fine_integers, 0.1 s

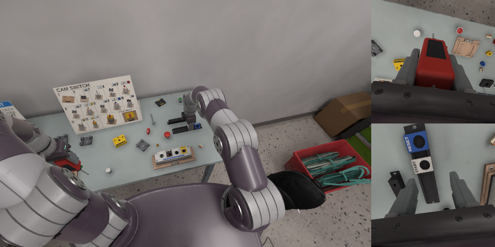R 561 -98 77, 0 0 -100, -99 -12 0, 56. L 308 428 273, 1 1 -100, -14 99 0, 46. Base. Camera 15 -7 891, 56 -7 -82, -12 -99 0
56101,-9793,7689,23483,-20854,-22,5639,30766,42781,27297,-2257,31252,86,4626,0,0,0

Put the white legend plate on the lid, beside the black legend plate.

57953,-10439,6869,23531,-20917,132,5639,30782,42750,27386,-2262,31259,82,3617,3,-21,-1
